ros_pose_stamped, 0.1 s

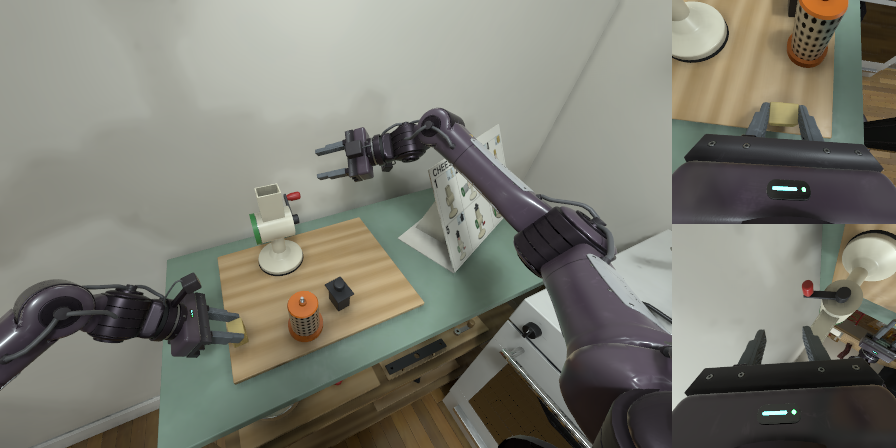R 712 -173 270, 44 83 -34, -77 16 -62, 52. L 469 93 57, 10 -65 -75, -99 -15 0, 40. Base. Camera 137 -26 598, 71 -23 -66, -30 -95 0
right_pose: {position: {x: 0.7116, y: -0.1731, z: 0.2705}, orientation: {x: -0.641, y: 0.508, z: 0.103, w: 0.566}}
right_gripper: {position: 0.0525}
left_pose: {position: {x: 0.4694, y: 0.0933, z: 0.0569}, orientation: {x: 0.711, y: -0.610, z: 0.265, w: 0.229}}
left_gripper: {position: 0.0400}
base: {forward: 0.0000, left: 0.0000, turn_left: 0.000}

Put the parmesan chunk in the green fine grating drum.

right_pose: {position: {x: 0.7037, y: -0.1712, z: 0.2647}, orientation: {x: -0.657, y: 0.501, z: 0.087, w: 0.557}}
left_pose: {position: {x: 0.4698, y: 0.0934, z: 0.0680}, orientation: {x: 0.711, y: -0.610, z: 0.265, w: 0.230}}
left_gripper: {position: 0.0304}
base: {forward: 0.0000, left: -0.0001, turn_left: 0.000}
